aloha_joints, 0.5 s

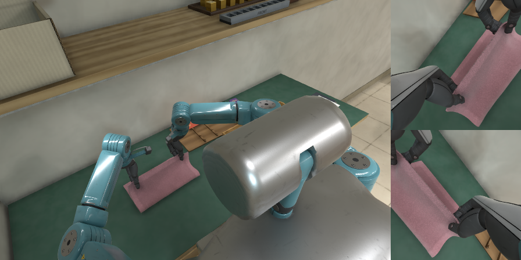R joints 94 13 -87 68 75 -79 43, 578 -50 70, -40 -8 -91, 89 20 -40, 0, tips 17 43 123, 22 57 126, 5 54 124. L joints 74 23 -54 81 54 -99 36, 562 150 71, -43 6 -90, -90 12 43, 0, tips 16 -37 126, 20 -52 126, 5 -48 126. Torso joints 252. Base. Camera -23 223 794, 65 -38 -66, -55 -84 -6
[1.285, 0.408, -0.944, 1.416, 0.936, -1.732, 0.629, 0.00, 0.016, -0.037, 0.126, 0.020, -0.052, 0.126, 0.005, -0.048, 0.126, 1.637, 0.227, -1.521, 1.182, 1.312, -1.381, 0.747, 0.00, 0.017, 0.043, 0.123, 0.022, 0.057, 0.126, 0.005, 0.054, 0.124, 0.252, 0.000, 0.000, 0.000]

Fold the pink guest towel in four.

[1.345, 0.274, -0.972, 1.036, 0.936, -1.651, 0.452, 0.00, 0.017, -0.062, 0.116, 0.020, -0.038, 0.120, 0.005, -0.040, 0.122, 1.596, 0.043, -1.507, 0.757, 1.348, -1.354, 0.509, 0.00, 0.017, 0.057, 0.117, 0.020, 0.043, 0.120, 0.004, 0.052, 0.123, 0.252, 0.000, 0.000, 0.000]
